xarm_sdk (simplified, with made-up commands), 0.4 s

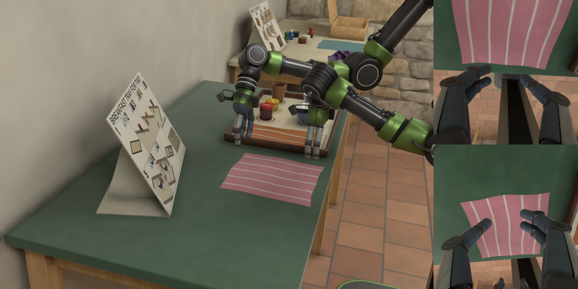R 576 89 110, 0 0 -100, -4 -100 0, 48, tips 0 -33 145, 12 32 146, -12 32 146. L 356 98 111, 0 0 -100, -4 -100 0, 49, tips 0 33 145, 12 -32 146, -12 -32 146. Base. Camera 239 1415 696, 27 -87 -41, -95 -31 4
right.set_servo_cartesian([576.3, 88.5, 110.4, 179.9, 0.2, -2.4])
right.set_gripper_position(327)
right.move_thumb(0.0, -33.3, 145.2)
right.move_index(11.5, 32.3, 146.4)
right.move_middle(-11.5, 32.1, 146.2)
left.set_servo_cartesian([356.3, 97.8, 110.6, -179.9, 0.3, -2.4])
left.set_gripper_position(327)
left.move_thumb(0.0, 33.4, 145.3)
left.move_index(11.5, -32.4, 146.4)
left.move_middle(-11.5, -32.1, 146.3)
base.move(0.0, 0.0, 0.0)

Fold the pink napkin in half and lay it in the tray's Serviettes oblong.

right.set_servo_cartesian([578.9, 89.5, 25.3, 180.0, 0.1, -2.7])
right.move_thumb(0.0, -33.2, 145.1)
right.move_index(11.5, 32.1, 146.3)
right.move_middle(-11.5, 32.2, 146.2)
left.set_servo_cartesian([358.3, 100.6, 24.9, -179.8, 0.2, -2.4])
left.move_thumb(0.0, 33.2, 145.2)
left.move_index(11.5, -32.1, 146.4)
left.move_middle(-11.5, -32.2, 146.2)
base.move(-0.1, 0.2, 0.0)
